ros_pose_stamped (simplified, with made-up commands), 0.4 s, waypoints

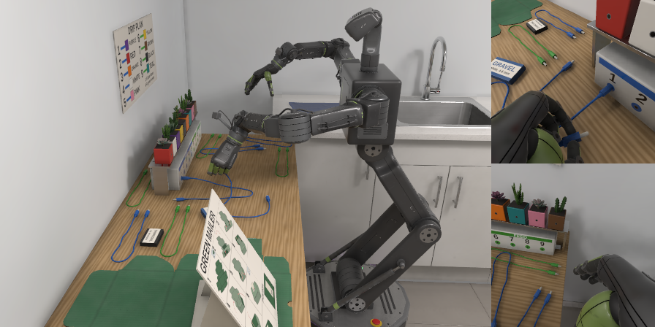R 430 -299 198, 11 41 -91, 96 -27 0, 96, tips 15 -12 123, 21 106 124, 4 106 125, -13 107 122, -28 104 102. L 584 195 38, 35 -31 -88, -33 -92 19, 1, tips 17 -35 106, 18 -56 108, 7 -45 63, -10 -43 56, -22 -42 51. Base. Camera 376 1712 764, 5 -91 -41, -100 -6 -1
right_pose: {position: {x: 0.4301, y: -0.2993, z: 0.1983}, orientation: {x: -0.778, y: -0.590, z: -0.173, w: 0.131}}
right_gripper: {position: 0.0960}
right_thumb: {thumb_x: 0.0149, thumb_y: -0.0121, thumb_z: 0.1230}
right_index: {index_x: 0.0211, index_y: 0.1057, index_z: 0.1242}
right_middle: {middle_x: 0.0039, middle_y: 0.1063, middle_z: 0.1253}
right_ring: {ring_x: -0.0125, ring_y: 0.1067, ring_z: 0.1216}
right_little: {little_x: -0.0281, little_y: 0.1044, little_z: 0.1022}
left_pose: {position: {x: 0.5835, y: 0.1954, z: 0.0380}, orientation: {x: 0.959, y: -0.147, z: 0.205, w: 0.128}}
left_gripper: {position: 0.0010}
left_thumb: {thumb_x: 0.0166, thumb_y: -0.0346, thumb_z: 0.1058}
left_index: {index_x: 0.0185, index_y: -0.0562, index_z: 0.1083}
left_middle: {middle_x: 0.0068, middle_y: -0.0451, middle_z: 0.0629}
left_ring: {ring_x: -0.0098, ring_y: -0.0425, ring_z: 0.0558}
left_little: {little_x: -0.0221, little_y: -0.0418, little_z: 0.0509}
base: {forward: 0.0000, left: 0.0000, turn_left: 0.000}

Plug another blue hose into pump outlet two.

right_pose: {position: {x: 0.4302, y: -0.2997, z: 0.1983}, orientation: {x: -0.777, y: -0.590, z: -0.174, w: 0.131}}
right_thumb: {thumb_x: 0.0149, thumb_y: -0.0120, thumb_z: 0.1231}
right_index: {index_x: 0.0211, index_y: 0.1056, index_z: 0.1242}
left_pose: {position: {x: 0.6385, y: 0.1723, z: 0.0195}, orientation: {x: 0.971, y: -0.037, z: 0.209, w: 0.113}}
left_gripper: {position: 0.0000}
left_thumb: {thumb_x: 0.0191, thumb_y: -0.0438, thumb_z: 0.1015}
left_index: {index_x: 0.0206, index_y: -0.0458, index_z: 0.1019}
left_middle: {middle_x: 0.0068, middle_y: -0.0452, middle_z: 0.0629}
left_ring: {ring_x: -0.0099, ring_y: -0.0426, ring_z: 0.0557}
left_little: {little_x: -0.0217, little_y: -0.0417, little_z: 0.0511}
